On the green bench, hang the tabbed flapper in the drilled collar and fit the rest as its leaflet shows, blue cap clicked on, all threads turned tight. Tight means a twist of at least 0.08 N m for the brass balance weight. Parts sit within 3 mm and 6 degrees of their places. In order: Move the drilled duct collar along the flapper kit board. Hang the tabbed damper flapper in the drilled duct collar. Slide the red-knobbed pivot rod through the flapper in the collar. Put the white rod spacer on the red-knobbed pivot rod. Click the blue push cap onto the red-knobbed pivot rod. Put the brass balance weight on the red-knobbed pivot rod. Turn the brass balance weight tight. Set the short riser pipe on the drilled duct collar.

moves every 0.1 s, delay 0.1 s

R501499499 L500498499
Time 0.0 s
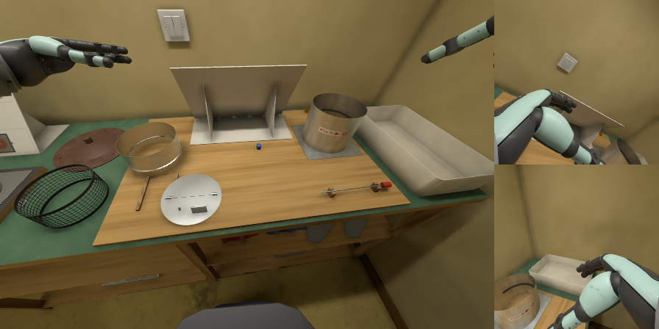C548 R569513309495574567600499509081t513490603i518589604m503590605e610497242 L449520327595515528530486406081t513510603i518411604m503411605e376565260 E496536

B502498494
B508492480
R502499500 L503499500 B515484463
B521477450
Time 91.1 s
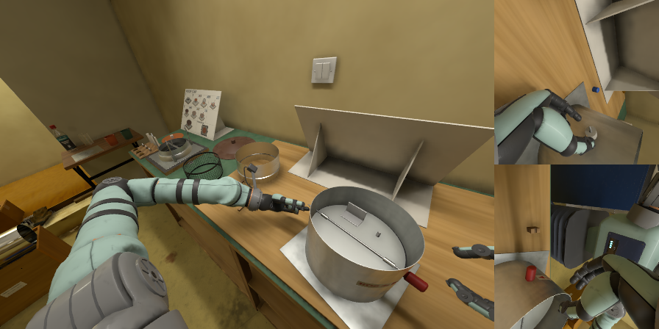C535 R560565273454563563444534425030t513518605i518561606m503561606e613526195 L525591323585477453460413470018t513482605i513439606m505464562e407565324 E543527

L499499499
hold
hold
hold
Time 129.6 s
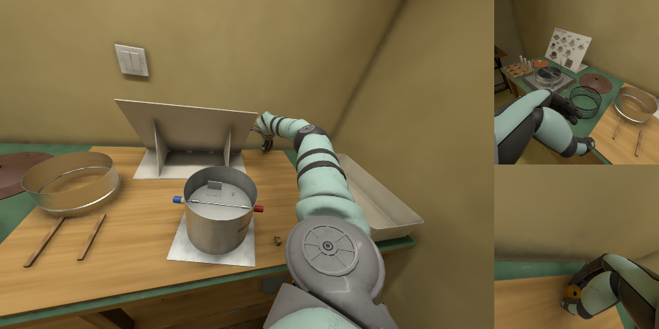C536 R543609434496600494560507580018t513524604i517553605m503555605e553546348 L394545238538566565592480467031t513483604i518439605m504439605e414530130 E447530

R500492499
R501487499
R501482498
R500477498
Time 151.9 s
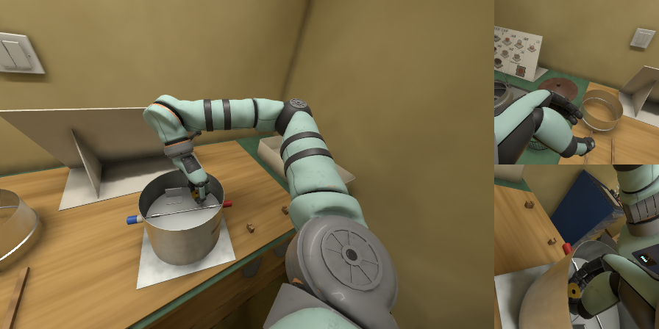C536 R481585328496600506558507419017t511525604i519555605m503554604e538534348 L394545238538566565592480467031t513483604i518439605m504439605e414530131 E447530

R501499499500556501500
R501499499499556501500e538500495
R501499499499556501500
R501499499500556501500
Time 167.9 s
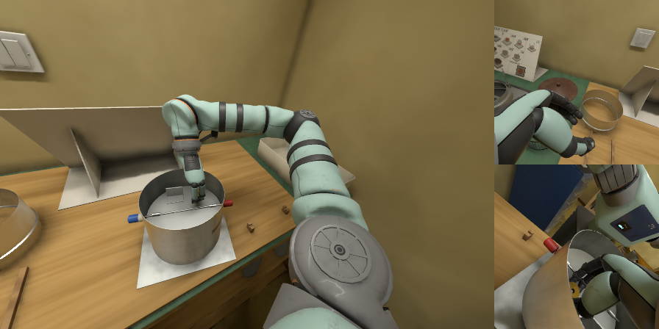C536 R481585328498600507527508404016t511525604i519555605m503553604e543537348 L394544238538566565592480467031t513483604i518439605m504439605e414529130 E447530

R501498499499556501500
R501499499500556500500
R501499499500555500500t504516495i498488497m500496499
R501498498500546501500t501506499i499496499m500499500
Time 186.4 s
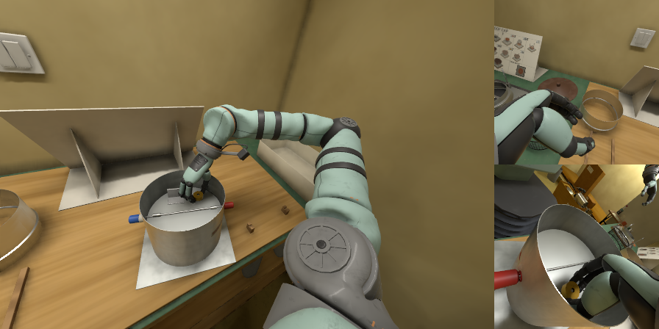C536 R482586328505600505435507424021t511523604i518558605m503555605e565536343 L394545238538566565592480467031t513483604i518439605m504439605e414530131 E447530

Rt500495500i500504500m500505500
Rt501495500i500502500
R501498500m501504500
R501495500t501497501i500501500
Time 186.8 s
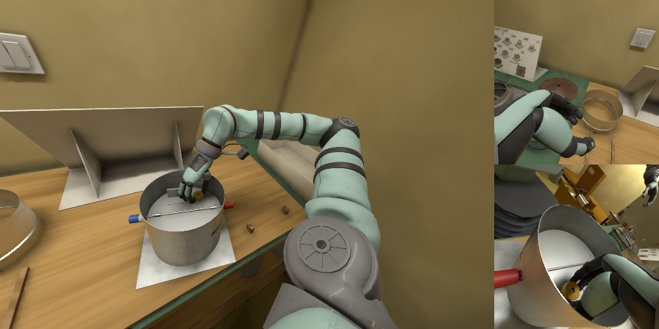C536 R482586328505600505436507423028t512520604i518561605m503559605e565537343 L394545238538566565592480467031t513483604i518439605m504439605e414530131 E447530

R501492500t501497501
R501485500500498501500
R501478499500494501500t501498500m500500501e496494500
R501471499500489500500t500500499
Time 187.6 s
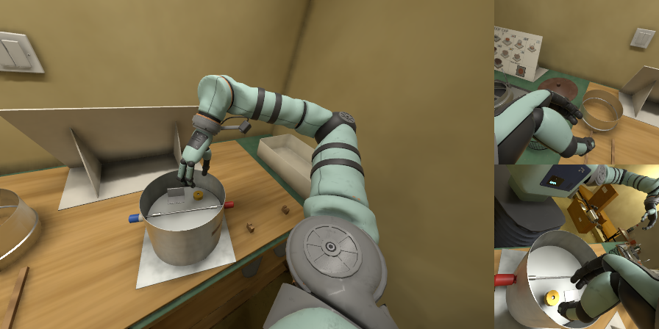C536 R482568328503600506457507410033t513517604i518562605m504562606e559533344 L394545238538566565592480467031t513483604i518439605m504439605e414530131 E447530

R501485499500492500500
R501493499
R501497499
hold
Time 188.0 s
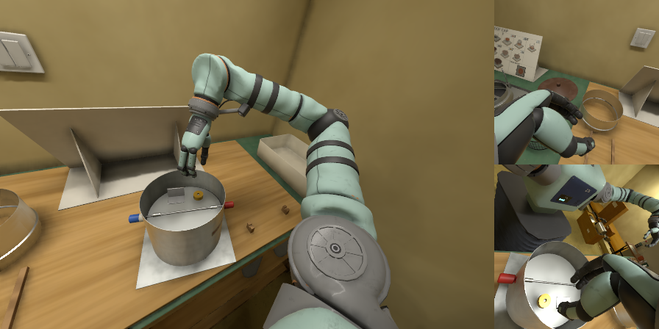C536 R482562328502600506466507406032t513517605i518562605m504561606e557533345 L394545238538566565592480467031t513483604i518439605m504439605e414530131 E447530

hold
R497499499t500502500i500497500m500498500 L499501501500502502500t500498500i500502500m500502500
R492499498501500501500t500507499i500496499m500497499 L497503504499505505500t500493499i500504499m500503499
R485499496502501502500t500502500i500498500m500499500 L494506508498510509500t500499500i500502500m500501500
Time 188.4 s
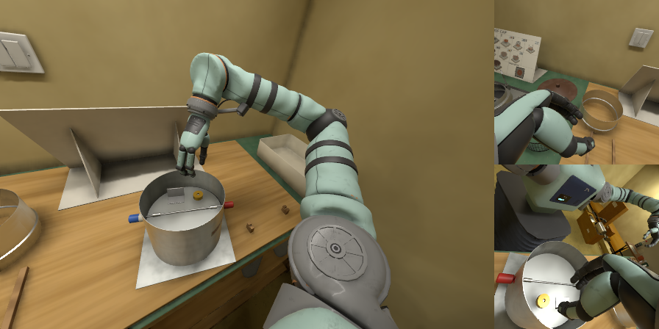C536 R481562328502600506466507406030t513518605i518561605m504561606e556533345 L393545239538567564592482465030t513482604i518439605m504440605e413530131 E447530

R479499495502502503500 L491510512497515513500t500492499i500505499m500503499
R474498494502502505500 L488512516497518516500t500502501i500499501m500500501
R471497494503503505500 L487513518497520518500
R470497494503503505500 L488514518497521519500
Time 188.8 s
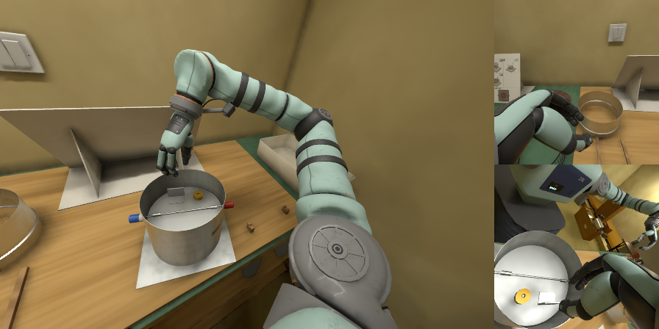C536 R469562326497599510462509408028t513520605i518560605m504560606e546535347 L388551245536579549581501441025t513479604i518441605m504441606e402544141 E447530

R469496494502502506500 L488515518497521519500t500502500i500499500m500499500
R468496494502502506500 L488515518496521519500
R468496494503503506500 L488514518496521519500
R467497494502503506500 L488514518497520518500
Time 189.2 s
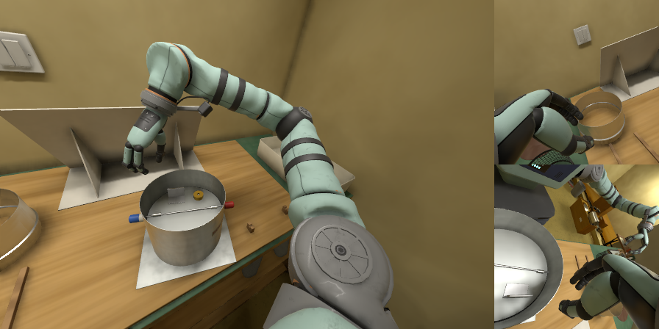C536 R456561324491599513459509409028t513520605i518560605m504560606e538536348 L383558252527589536558515420028t513481605i518441605m504440606e397552150 E447530

R466498494502502506500 L489514518497520518500
R465499494502502506500 L489515518496521519500
R464500494502502506500 L489515518497521520500
R463503494502502506500 L489515517497521519500
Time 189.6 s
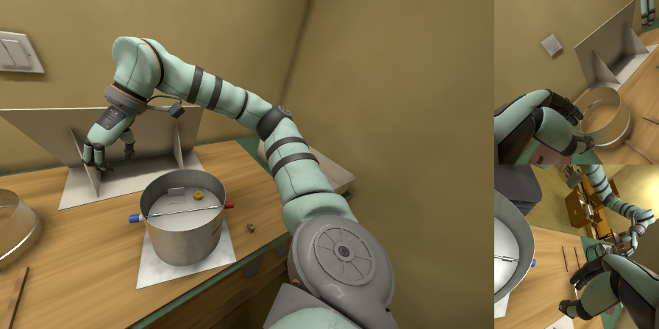C536 R438561322483597517455508411028t513520605i518560605m504560606e522538347 L376566261508597524520522405028t513481604i518440605m504440606e393562165 E447530

R461505494502502506500 L488515517496521519500
R460507494501502506500 L489514517496520519500
R459510493501503507500 L489515517497521519500
R458513493501503507500 L489515517497521519500
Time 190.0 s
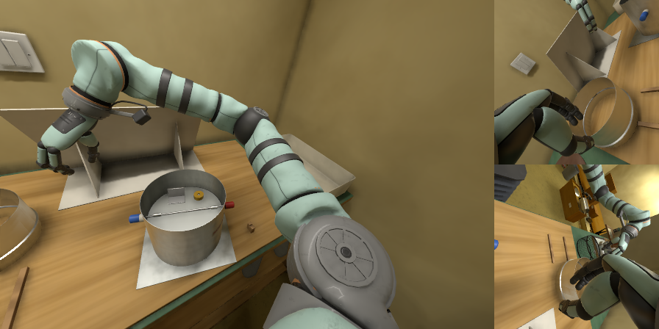C536 R422564320477596519452506412028t513520605i518560605m504560606e512539344 L370573268490598519488518402028t513481604i518440605m504440606e392565174 E447530

R457517494501502506500 L489515517497520519500
R456521493501502506500 L490513515497519518500
R455524493501502506500 L492512512497516516500
R458524493501502506500 L495508509498511511500
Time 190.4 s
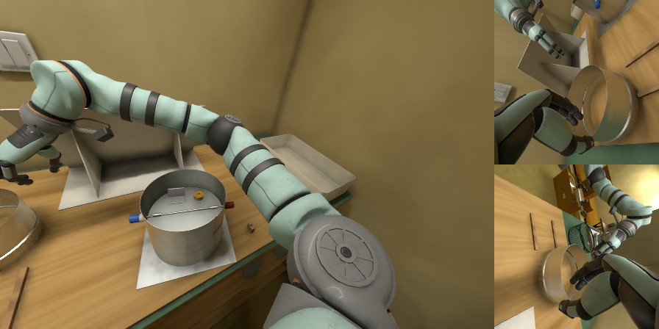C536 R402572317471593520449503414028t513520605i518560605m504560606e498544338 L365580275470593521455506411028t513481604i518440605m504440606e392568185 E447530

R464523494501502506500 L497504505499507507500
R475518496
R485511497501501503500 L501498500500501501500
R494504499
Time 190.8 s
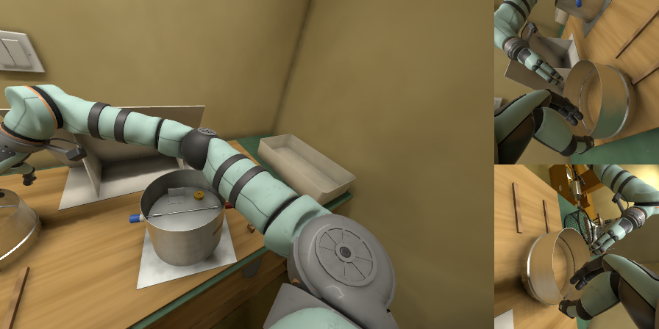C536 R388582315466592521447500415028t513520605i518560605m504560606e486550329 L363582277464591523447500415028t513481604i518440605m504440606e393569188 E447530

hold
hold
hold
hold
hold
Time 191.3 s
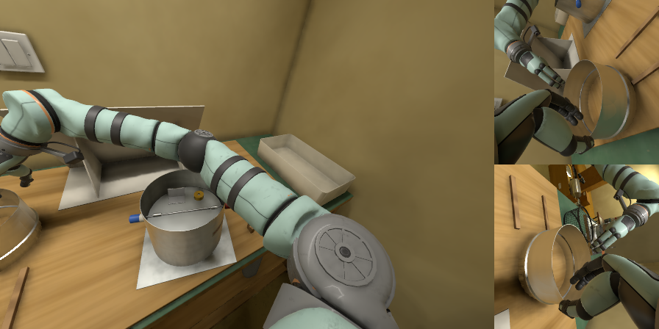C536 R387583315465591522447500415028t513520605i518560605m504560606e485551328 L363582277464591523447500415028t513481604i518440605m504440606e393569189 E447530

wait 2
E508501
R502498500 E531504
E563508
E596513
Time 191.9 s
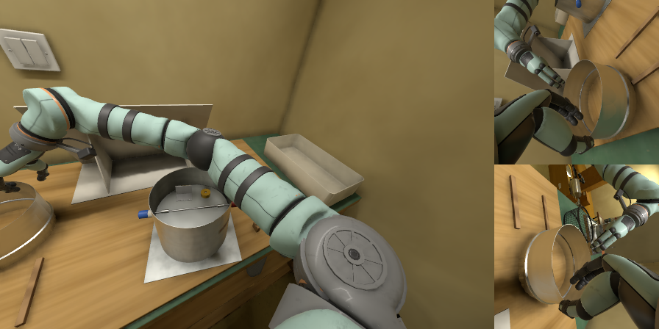C537 R393582323466591524441500419028t513520605i518560605m504560606e492551329 L367581287466591525441500419028t513481604i518440605m504440606e390569196 E451530

E619516
E629518
E622517
E600514
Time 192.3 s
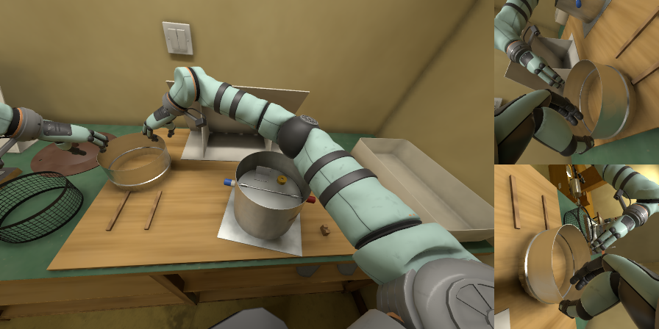C545 R451579363482591538410500457028t513520605i518560605m504560606e540548321 L411579345482591539410500457028t513481604i518440605m504440606e388566254 E479534

E566509
hold
hold
hold
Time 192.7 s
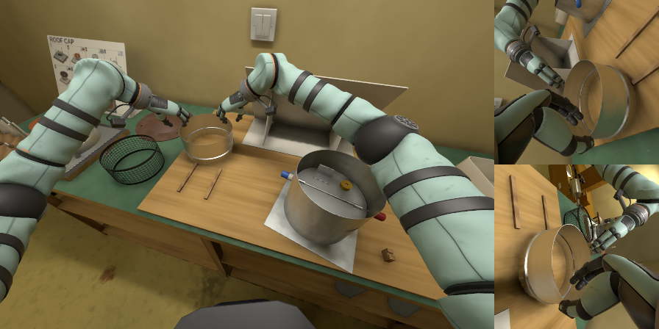C548 R490579372493591541401500484028t513520605i518560605m504560606e565547307 L447578365494591542401500484028t513481604i518440605m504440606e399565284 E496536

hold
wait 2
R501500498 L501501499
R501503498t500502500i500497500m500497500 L501503499t500497500i500503500m500504500
R501507498t500505500i500495500m500494500 L501507498t500495500i500505500m500506500
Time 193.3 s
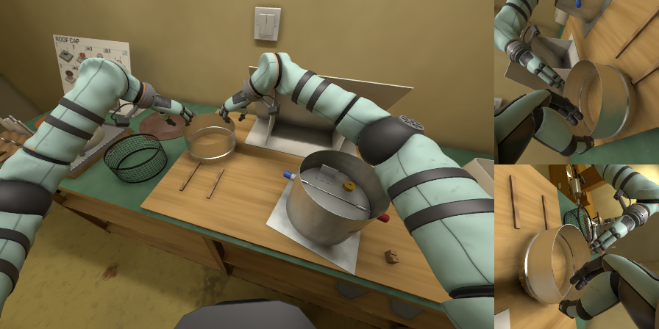C548 R492579372494591541401500485028t513520605i518560605m504560606e565547306 L448578366494591542401500485028t513481604i518440605m504440606e400565285 E496536

R501510498t500501500i500499500m500499500 L501510498t500496499i500503499m500502499
R501513498t500511497i500493498m500496498 L500513499t501483495i500511497m500506498
R501514498t500502500i500497500m500497500 L500515499499499501500t500497500i500504500m500504500
R501512498t500503500i500496500m500495500 L501513498t500500501
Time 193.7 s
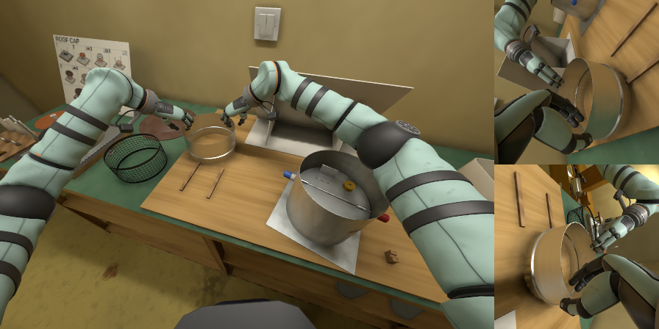C548 R492584372494591541401500485020t513524604i518556605m504556605e566550306 L448583366494591542401500485016t513474603i518446604m504445605e400568284 E496536

R501509499t500500501i500498501 L501509498500500500500t499503502i500500501m500504500
R501505498501499500500t500503500i500496500m500495500 L501505498t500499501i500503501m500505500
R501501498t500503500i500495500m500495500 L501501499t500497500i500504500m500505500
Rt500504500i500495500m500495500 L501499499t500496500i500505500m500505500
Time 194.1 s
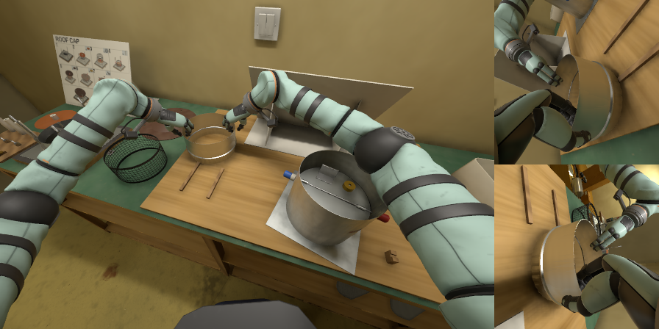C548 R492588372494591541401500484012t513527604i518551605m504551605e566553306 L448588366493591541401500484010t513472604i518449605m504451605e400571283 E496536

Ri500495500m500495500 Lt500496500i500506500m500505500
Rt499504500i500495500m500495500 Lt500496500i500505500m500505500
Rt499504500i500495500m500495500 Li500505500
Rt500504500m500499499 Lt502485494i499510495m500505497
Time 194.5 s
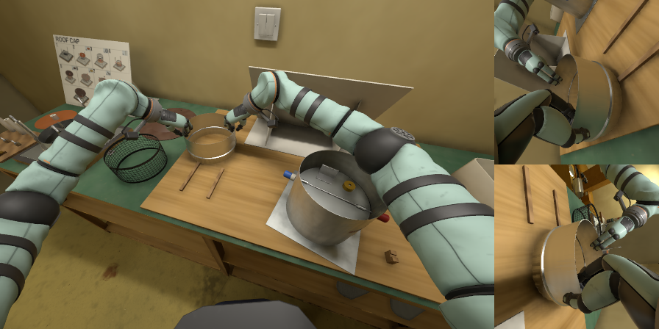C548 R492589372493591542401500484002t513531604i518545606m504545606e566553306 L448589366493591541401500484000t513469605i518455606m504456606e400571283 E496536

Rt501507498i499494498m500496498 Lt504471484i498519489m500509493
Rt503522490i498484492m500491495 Lt506463475i498524484m501513491
Rt505534479i498476485m501486492 Lt505465477
R501499498t506536475i497475483m501486491 Lt506465477i498524485m502514492
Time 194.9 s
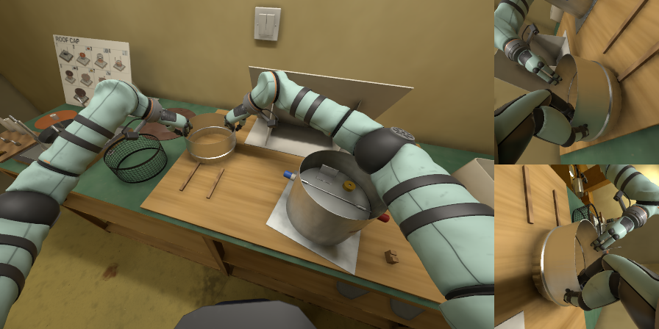C548 R492589372493591542401500484000t513533604i518542605m503543605e566553306 L448589366493591541401500485000t513466604i517457605m502457605e400571283 E496536

Rt506537475i497474484m502485491 Lm502514492
Rm502486492
Rt506536476
hold
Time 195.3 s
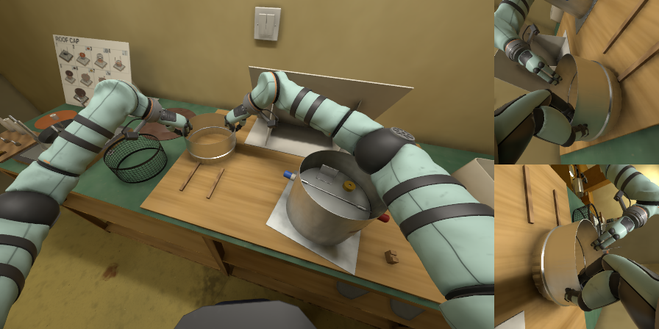C548 R492589372493591542401500484000t513534604i517542605m503543605e566553306 L448589366493591541401500485000t513466604i517457605m504457605e400571283 E496536

hold
R501496499 L501496499
R501493499 L501493499
R501488498 L500488498
R501481497 L500481498
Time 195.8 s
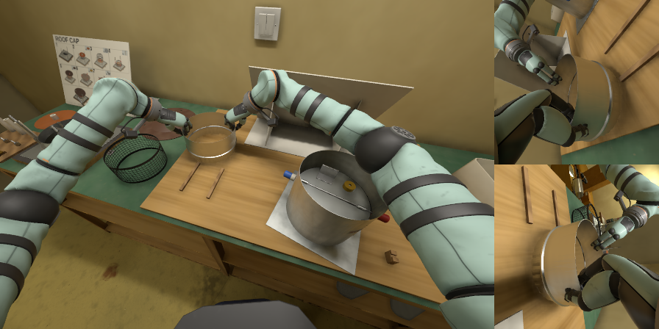C548 R492587372493591542401500484000t513534604i517542605m502543605e566552306 L448587366493591541401500485000t513465604i517457605m504457605e400571283 E496536

R501471498 L501472498
R502464498 L502464498
R505460495 L505460495
R509460491 L509459492
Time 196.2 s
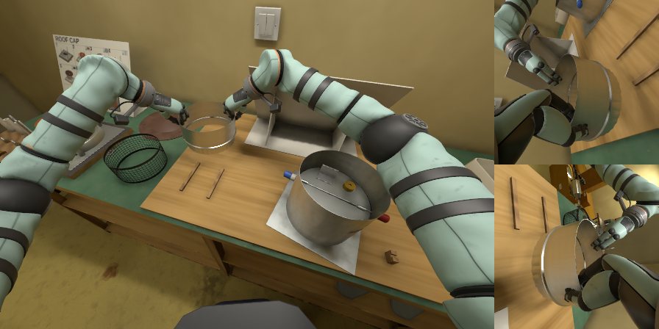C548 R492575372493591542401500484000t513534604i517542605m502543605e566546306 L448575365493591541401500484000t513465604i517457605m504457605e400564285 E496536

R515462487 L515462487
R520464484 L520464483
R523465481 L523465482
R525467480 L525466481
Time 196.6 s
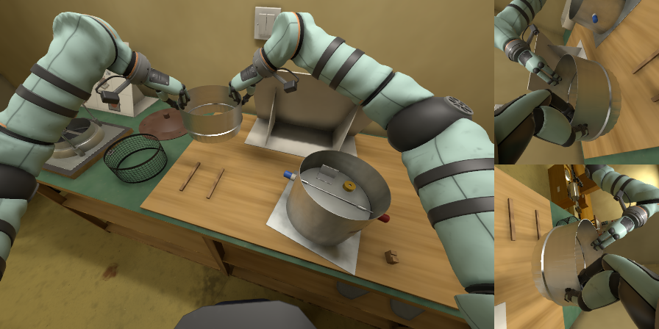C548 R499559366493590542401500484000t513534604i517542605m502543605e573538305 L455559360493591541401500484000t513465604i517457605m504457605e400555287 E496536

R525468480 L525469480e510485507
R525470479 L525471479
R528477477 L527477477
R530484475 L530484475
